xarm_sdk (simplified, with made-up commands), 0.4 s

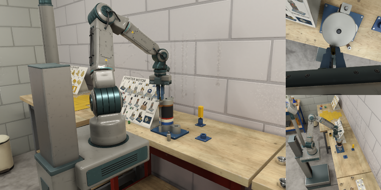R 456 86 209, 0 0 -100, 38 -93 0, 9. Base. Camera -403 -743 500, 65 73 -22, 74 -67 -3
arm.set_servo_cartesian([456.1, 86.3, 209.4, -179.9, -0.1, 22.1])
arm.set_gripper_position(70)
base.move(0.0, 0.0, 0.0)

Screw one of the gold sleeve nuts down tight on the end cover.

arm.set_servo_cartesian([456.2, 86.4, 209.4, -179.9, -0.1, 22.1])
arm.set_gripper_position(186)
